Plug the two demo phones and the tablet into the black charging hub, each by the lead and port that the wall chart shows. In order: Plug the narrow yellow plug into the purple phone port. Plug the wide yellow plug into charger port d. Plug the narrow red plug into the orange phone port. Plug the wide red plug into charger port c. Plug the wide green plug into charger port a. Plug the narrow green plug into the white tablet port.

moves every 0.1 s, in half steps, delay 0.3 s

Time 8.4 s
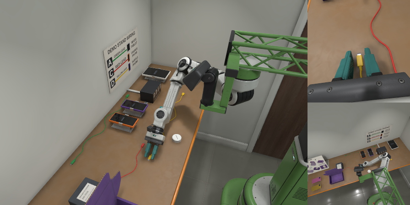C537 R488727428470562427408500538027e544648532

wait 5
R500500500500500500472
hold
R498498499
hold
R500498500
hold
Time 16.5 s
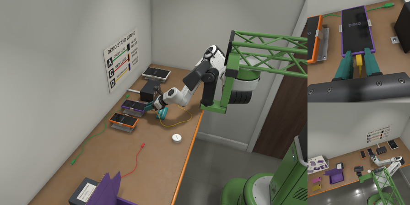C537 R482716520427562529536500593028e584636545

R541454502500526500500
R550456513500536500500
R556462523502538501500
R560472532502540501500
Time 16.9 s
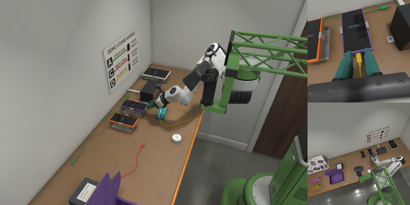C537 R486710519429562533542500591028e586632545

R562480539502540501500
R561486543502540501500
R560490547502540501500
R560494547502540501500
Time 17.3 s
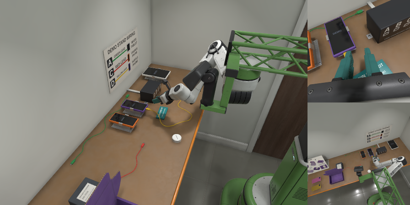C537 R498703525440562551565500576028e589628544

R560496547502540501500
R560498549500540500500
R558500548500538500500
R558502548502538501500
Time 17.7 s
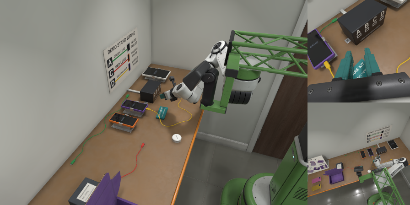C537 R511701534457561567584499555028e594629544

R558504548502540501500
R558506548502540501500
R556510548502540501500
R556516548502540499500
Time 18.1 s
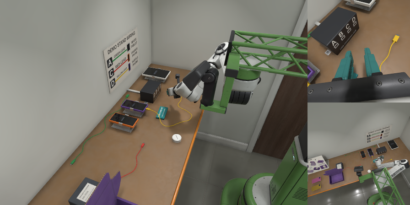C537 R523701545477560576596500529028e600631544

R554520547502538499500
R548528546502538501500
R544536545502538501500
R535544538501538498500
